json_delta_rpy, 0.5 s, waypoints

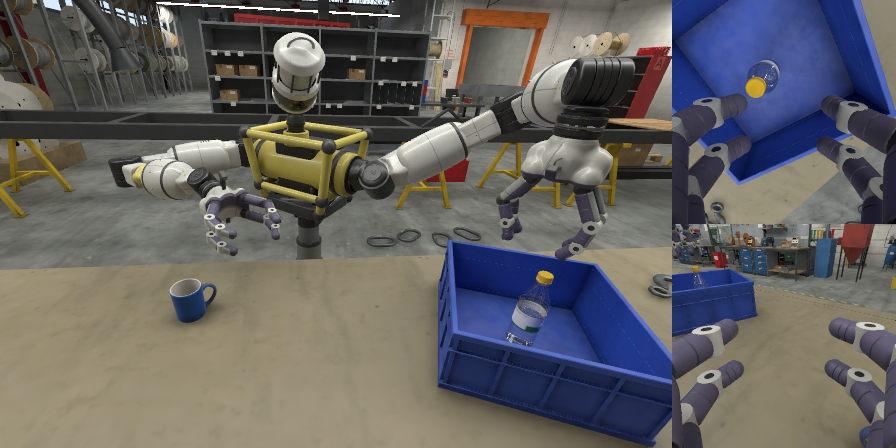R 546 219 209, 25 95 -17, 97 -26 0, 110, tips 29 -68 235, 29 68 234, -29 68 234, -29 -68 235. L 265 894 289, 1 1 -100, -26 -96 -1, 90, tips 30 58 234, 29 -58 235, -29 -57 234, -29 57 235. Camera 1066 813 631, -76 -47 -45, -54 84 3

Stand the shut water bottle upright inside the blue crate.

{"right": {"position": {"x": 0.2, "y": -0.1, "z": -0.2}, "rotation": {"roll": -0.1, "pitch": 0.0, "yaw": 0.0}, "thumb": {"thumb_x": 0.0, "thumb_y": -0.6, "thumb_z": -0.1}, "index": {"index_x": 0.0, "index_y": 0.0, "index_z": 0.1}, "middle": {"middle_x": 0.0, "middle_y": 0.8, "middle_z": -0.1}, "ring": {"ring_x": 0.0, "ring_y": -0.7, "ring_z": -0.6}}, "left": {"position": {"x": -4.2, "y": -10.7, "z": 9.6}, "rotation": {"roll": -0.7, "pitch": 0.2, "yaw": -0.1}, "thumb": {"thumb_x": 0.0, "thumb_y": -0.3, "thumb_z": -0.6}, "index": {"index_x": 0.0, "index_y": 0.1, "index_z": 0.1}, "middle": {"middle_x": 0.0, "middle_y": -0.4, "middle_z": 0.0}, "ring": {"ring_x": 0.0, "ring_y": 0.4, "ring_z": 0.0}}}
